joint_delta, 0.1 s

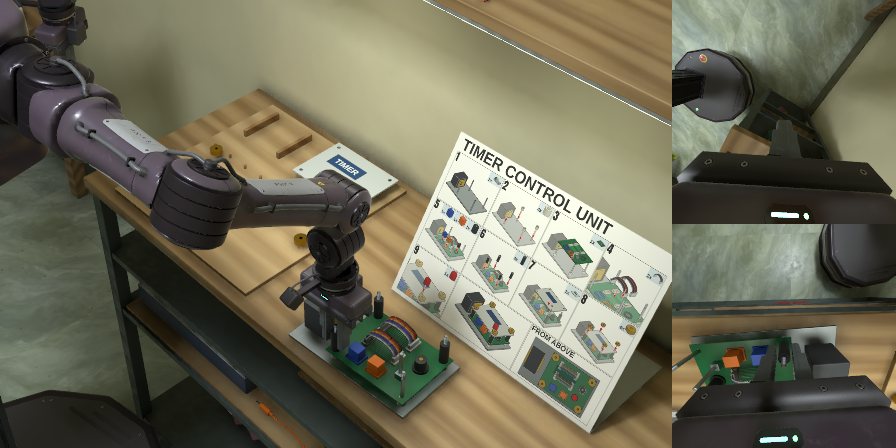R joints 78 102 -109 100 -59 -3 -87, 273 -546 55, 0 0 -100, 11 99 0, 22. L joints 109 49 -127 107 -65 6 -108, 454 250 137, 0 -1 -100, 96 29 0, 0. Torso joints 762. Base. Camera -636 -1239 1307, 59 45 -66, 61 -80 0

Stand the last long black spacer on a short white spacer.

R515509502506482498498500 L500500500501500500500501 B500500500
